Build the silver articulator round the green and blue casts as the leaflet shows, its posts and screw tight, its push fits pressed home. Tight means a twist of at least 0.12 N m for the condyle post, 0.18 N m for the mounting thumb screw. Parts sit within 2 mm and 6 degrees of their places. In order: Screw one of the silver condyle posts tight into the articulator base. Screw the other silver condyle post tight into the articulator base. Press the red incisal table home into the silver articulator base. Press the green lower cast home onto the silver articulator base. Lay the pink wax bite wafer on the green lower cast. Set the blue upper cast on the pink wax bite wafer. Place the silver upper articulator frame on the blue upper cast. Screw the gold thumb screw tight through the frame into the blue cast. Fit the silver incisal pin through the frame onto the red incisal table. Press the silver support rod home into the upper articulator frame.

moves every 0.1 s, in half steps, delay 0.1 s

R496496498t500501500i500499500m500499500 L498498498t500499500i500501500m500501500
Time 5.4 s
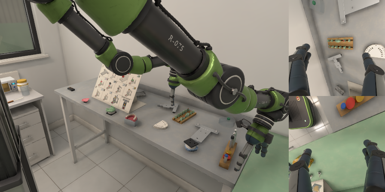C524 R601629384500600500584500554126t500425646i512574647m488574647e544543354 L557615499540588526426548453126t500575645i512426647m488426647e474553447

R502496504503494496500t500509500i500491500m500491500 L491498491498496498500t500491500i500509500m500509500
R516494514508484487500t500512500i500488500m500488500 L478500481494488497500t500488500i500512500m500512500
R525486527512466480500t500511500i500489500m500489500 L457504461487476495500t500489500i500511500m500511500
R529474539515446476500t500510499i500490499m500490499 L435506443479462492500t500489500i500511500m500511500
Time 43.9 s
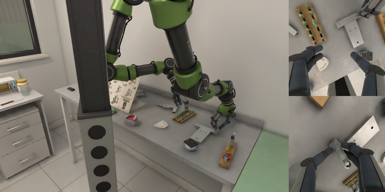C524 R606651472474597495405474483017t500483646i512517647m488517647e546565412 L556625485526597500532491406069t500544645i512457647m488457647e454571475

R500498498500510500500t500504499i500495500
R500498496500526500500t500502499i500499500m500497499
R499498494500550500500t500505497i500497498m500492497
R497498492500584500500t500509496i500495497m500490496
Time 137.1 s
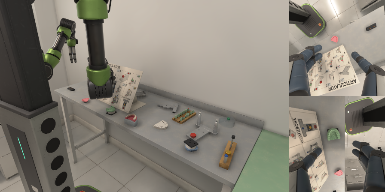C524 R443625531498600497439496421078t500452645i512547647m488547647e456578435 L380580574500600500472500596074t500546646i512455647m488455647e363577492

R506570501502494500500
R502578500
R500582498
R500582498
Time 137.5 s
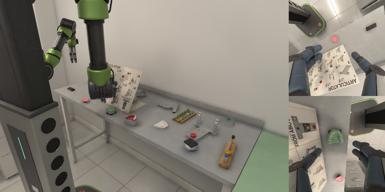C524 R444637532498600497442497419078t500452645i512547647m488547647e456578435 L381580574500600500472500596074t500546646i512455647m488455647e363577492

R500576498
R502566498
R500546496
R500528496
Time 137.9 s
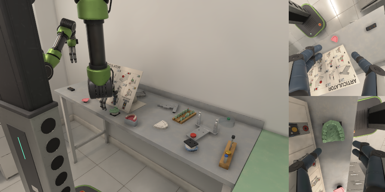C524 R444650532499600497442497419078t500452645i512547647m488547647e456577437 L381580574500600500472500596074t500546646i512455647m488455647e363577492

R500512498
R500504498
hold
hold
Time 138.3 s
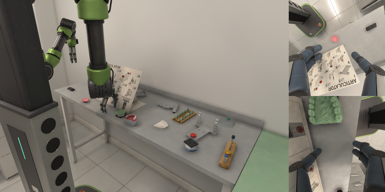C524 R444654531498600498442497419078t500452645i512547647m488547647e456577437 L381580574500600500472500596074t500546646i512455647m488455647e363577492

hold
R500490498t500502500i500498500m500498500
R502480498t500505500i500496500m500497500
R505468495t500502500i500498500m500498500
